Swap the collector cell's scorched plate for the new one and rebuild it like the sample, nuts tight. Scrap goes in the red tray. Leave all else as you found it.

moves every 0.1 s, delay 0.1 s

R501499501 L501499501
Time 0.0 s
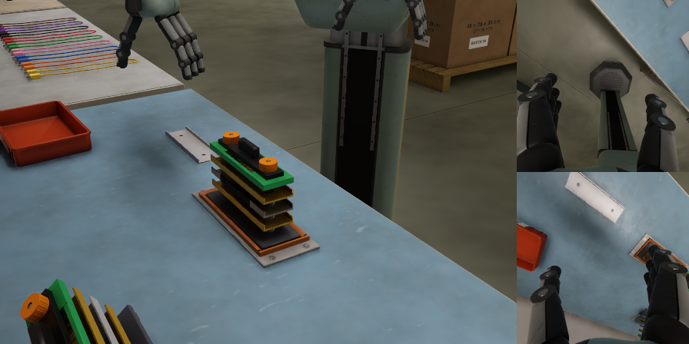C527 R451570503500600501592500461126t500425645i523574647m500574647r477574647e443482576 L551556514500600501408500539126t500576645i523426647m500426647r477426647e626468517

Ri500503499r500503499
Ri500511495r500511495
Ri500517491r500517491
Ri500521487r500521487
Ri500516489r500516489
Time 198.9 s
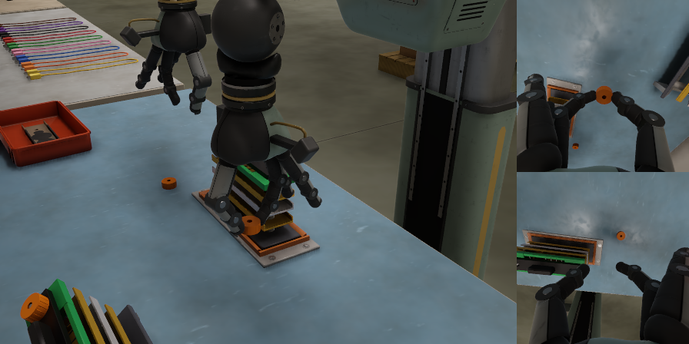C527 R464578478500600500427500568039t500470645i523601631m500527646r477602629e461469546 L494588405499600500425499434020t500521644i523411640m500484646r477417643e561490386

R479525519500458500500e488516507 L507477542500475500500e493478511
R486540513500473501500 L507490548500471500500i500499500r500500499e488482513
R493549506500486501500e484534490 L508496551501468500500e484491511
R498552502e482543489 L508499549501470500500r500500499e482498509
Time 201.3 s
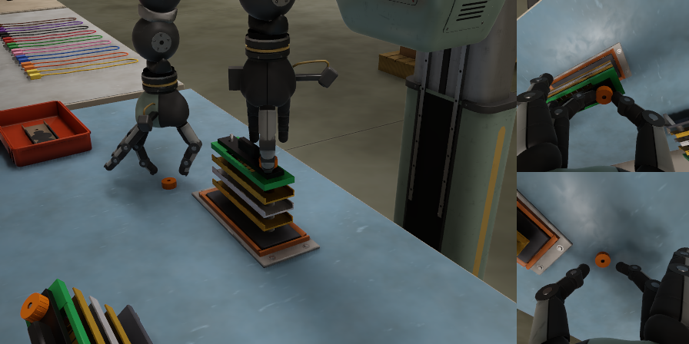C527 R455613486500600500401500510039t500470645i523601631m500527646r477602629e451491544 L500588443500600500497500400020t500521644i523421645m500484646r477422645e547487394

L501499500499522500500e499494503
L501500500499545500500
L500500500500553500500
L500499500500555500500e500494503
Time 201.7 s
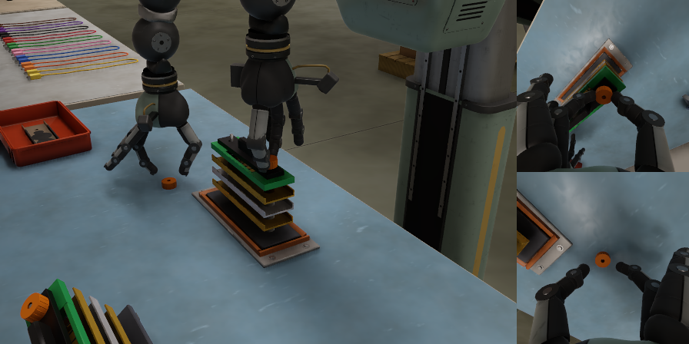C527 R455613487500600500401500510039t500470645i523601631m500527646r477602629e451491544 L500588443500600500455500411019t500521644i523421645m500484646r477422645e547485395

L500499500500554500500
L500500500499554500500
L500500500499553500500e499492504
L500499500500555500500
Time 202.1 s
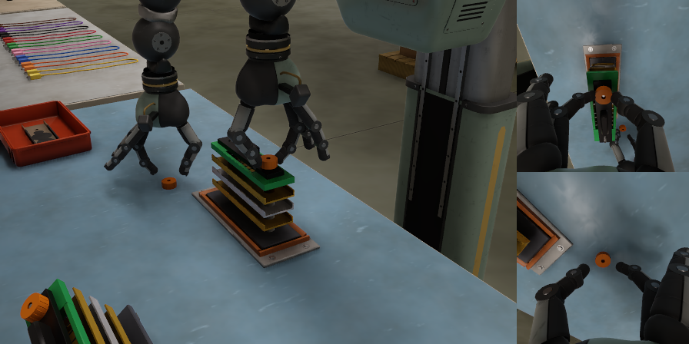C527 R455613486500600500401500510039t500470645i523601631m500527646r477602629e451491544 L500588442500600500404500471019t500520644i523421645m500484646r477422645e547482396

L500500500500554500500
L500500500500553500500e499492505
L500499501500555500500
L500500501500555500500
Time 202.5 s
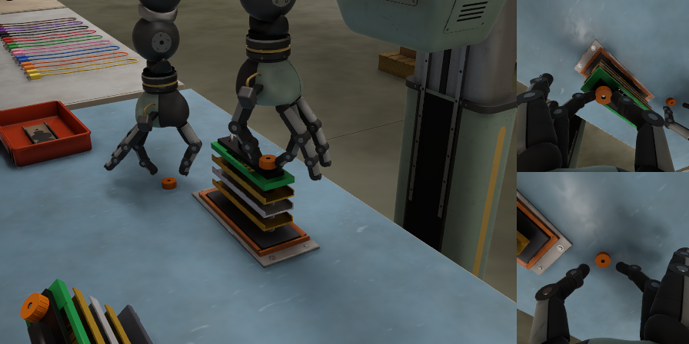C527 R455613486500600500401500510039t500470645i523601631m500527646r477602629e451491544 L500588442500600500413500550019t500521644i523421645m500484646r477422645e547479398

L500500501500554500500
L500499501500554501500e499492506
L500500501500554500500
L500500501500554500500
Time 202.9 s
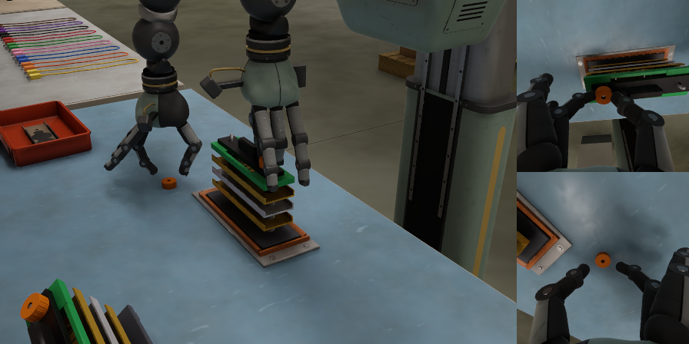C527 R455613486500600500401500510039t500470645i523601631m500527646r477602629e451491544 L500588442500600500477500597019t500521644i523421645m500484646r477422645e547475400

L500500501500554500500e498493506
L501500501500554500500
L501500501500553500500
L501500501500550500500
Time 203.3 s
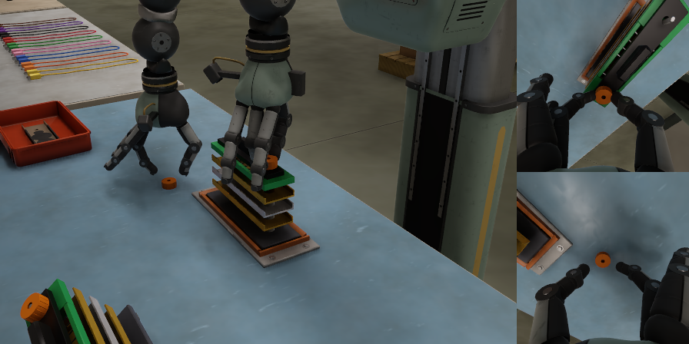C527 R455613486500600500401500510039t500470645i523601631m500527646r477602629e451491544 L500588442500600500556500583019t500521644i523421645m500484646r477422645e547472402

L501500501500531500500
L501500501499512500500
Le497498504
hold
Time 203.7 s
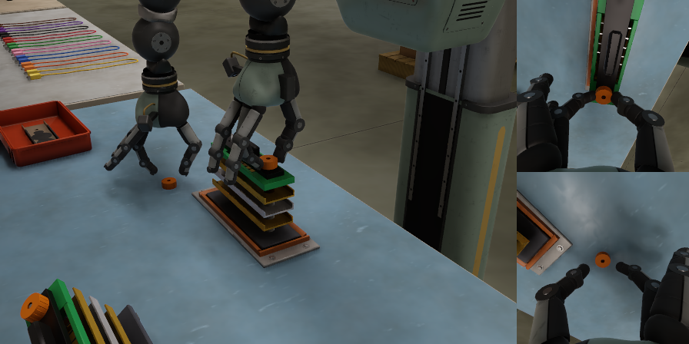C527 R455613486500600500401500510039t500470645i523601631m500527646r477602629e451491544 L500588442500600500583500556019t500521644i523421645m500484646r477422645e547470403

hold
L501500501501499500500t500492498i500501500m500514495
L501500501501498500500t500497499m500505498
Lt500501500i500499500m500499500
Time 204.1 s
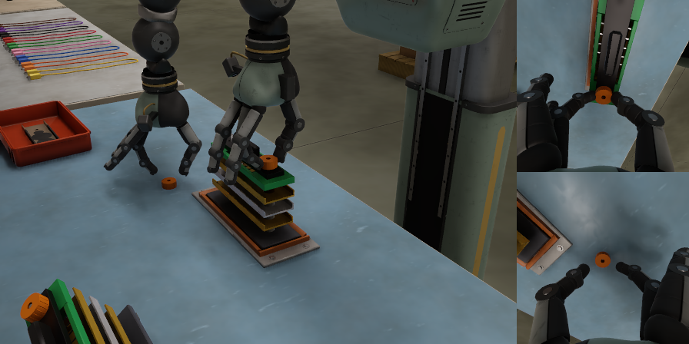C527 R455613486500600500401500510039t500470645i523601631m500527646r477602629e451491544 L500588442500600500582500557020t500521644i523422645m500483646r477422645e547470404

Li500499500
Lt500501500
L501499500499498500500t500501500m500499500
L501498500499490500500t500503500m500498500
L501496501500480500500t500505500m500497500
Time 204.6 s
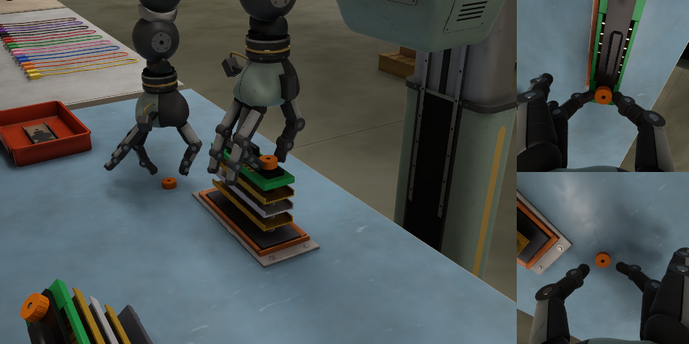C527 R455613486500600500401500510039t500470645i523601631m500527646r477602629e451491544 L500588442500600500581500558024t500522644i523421645m500481646r477422645e547470404

L501493501501464500500t500503500
L501491501500450501500t500501500i500495497m500497500r500494497e503503495
L501492501500444501500i500486492m500497500r500487493e502503496
L501493501500443500500i500486492r500486492e501505496
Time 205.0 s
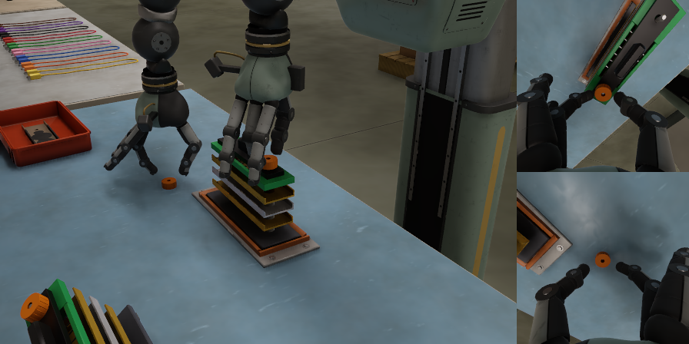C527 R455613486500600500401500510039t500470645i523601631m500527646r477602629e451491544 L500585442500600500542500591030t500526644i523420644m500478646r477421644e548471402

L501496501500442500500i500487491r500487492e501507494
L501498500500442500500t500501500i500489492r500489492e500508495
L501499501500443500500i500491493r500491493
L501499501500444501500r500493495
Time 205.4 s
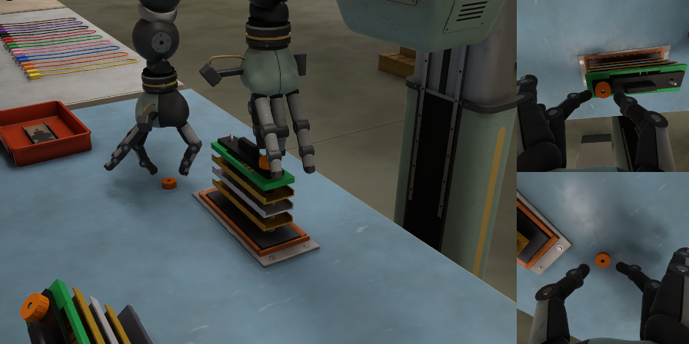C527 R455613486500600500401500510039t500470645i523601631m500527646r477602629e451491544 L500584442500600500458500591032t500526644i523404634m500476646r477405635e549473400

L501499501500443501500i500497497e499508495
L501500501501442500500
L500500501500443500500e498507496
L500500501500442500500
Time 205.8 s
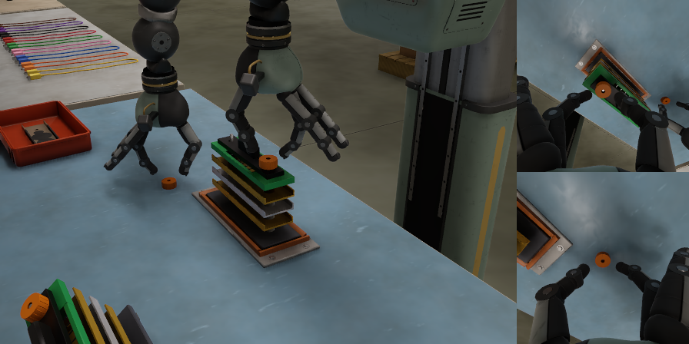C527 R455613486500600500401500510039t500470645i523601631m500527646r477602629e451491544 L500584442500600500404500527033t500526644i523398630m500476646r477398629e549477397

L500501501500443501500
L501503501500443501500e497509497
L501505501500442500500
L501507501500443500500
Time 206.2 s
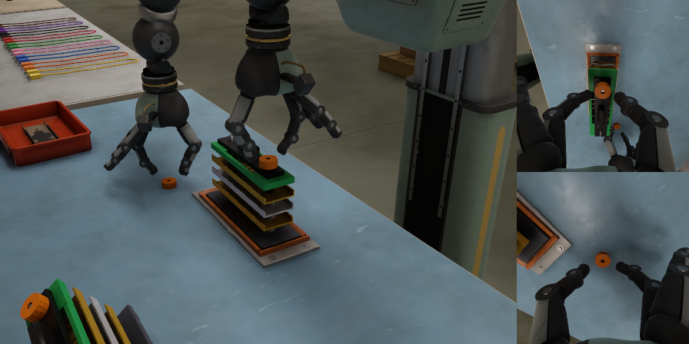C527 R455613486500600500401500510039t500470645i523601631m500527646r477602629e451491544 L500585442500600500417500444033t500526644i523398629m500476646r477398629e548481396

L501507501500443500500e496511497
L500505501500446500500e497509497
L500502501500466501500e499506498
hold
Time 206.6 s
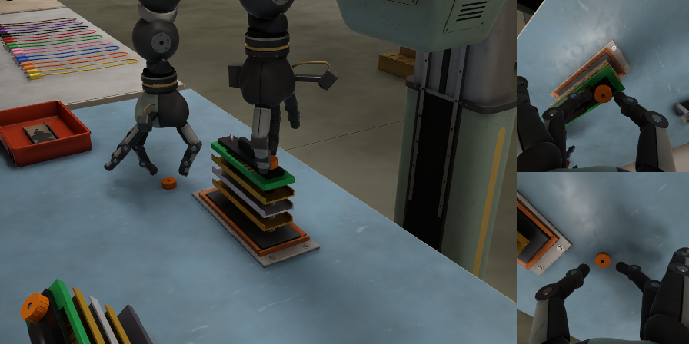C527 R455613486500600500401500510039t500470645i523601631m500527646r477602629e451491544 L500587443500600500487500401033t500526644i523398629m500476646r477398629e547485395

R501499501 L502499500500499500500
hold
Lt500499500m500501500
Lt500496500m500504500
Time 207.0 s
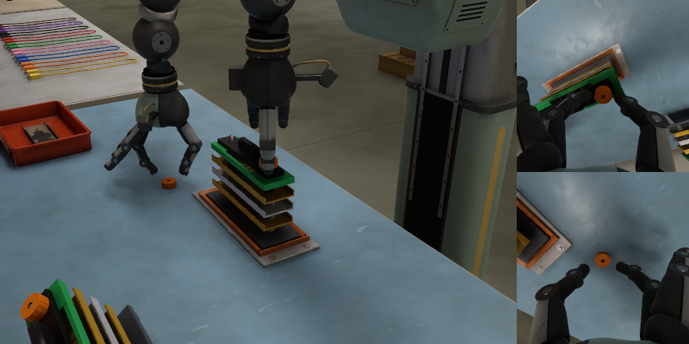C527 R455613486500600500401500510039t500470645i523601631m500527646r477602629e451491544 L500588442500600500497500400033t500526644i523398629m500476646r477398629e547486394

hold
L501499501500501500500t500496500m500504500
Lt500496500m500504500
Lt500496500m500504500
L501500501500501500500t500499500m500505500
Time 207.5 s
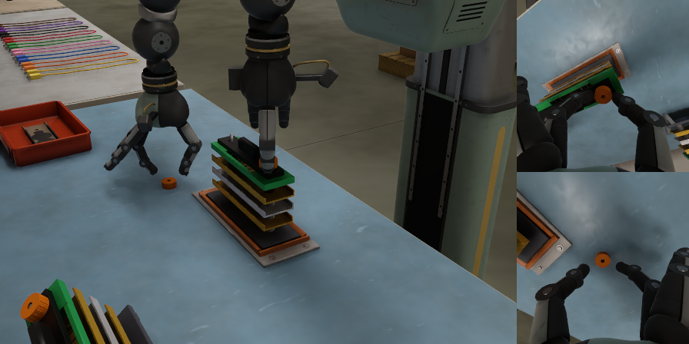C527 R455613486500600500401500510039t500470645i523601631m500527646r477602629e451491544 L500588442500600500496500400024t500522644i523398629m500480646r477398629e547486394

L501500501500507500500t500496499i500501501m500508498r500501501
L501500501500516500500t500490496i500503503m500516493r500504503
L501500500500534500500t500485494i500505504m500523489r500506505
L501499500500550500500i500506505r500506505e499493504
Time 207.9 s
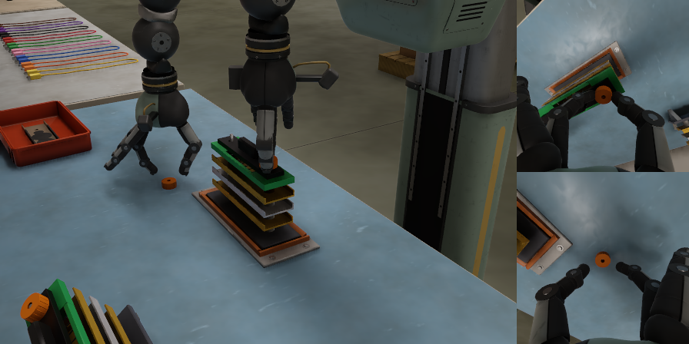C527 R455613487500600500401500510039t500470645i523601631m500527646r477602629e451491544 L500588443500600500484500401021t500521644i523399630m500483646r477399631e547486394

L501499500500556500500t500485494i500506505r500506505
L501499500499558500500t500485495i500506505r500506505
L501499500500559500500i500507505r500507505e499492505
L501499500500557500500i500507504
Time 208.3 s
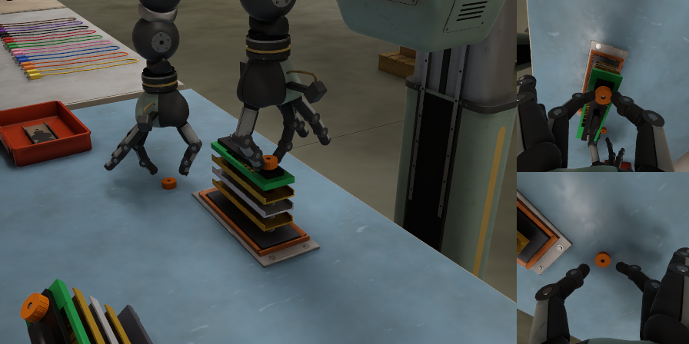C527 R455613487500600500401500510039t500470645i523601631m500527646r477602629e451491544 L500588442500600500418500443019t500520644i523405635m500483646r477406636e547483395

L501499501500557500500i500507504
L501499501499559500500i500507504r500503502e498492505
L501499500500559500500i500507504m500522490r500503502
L501499500500558500500i500507504
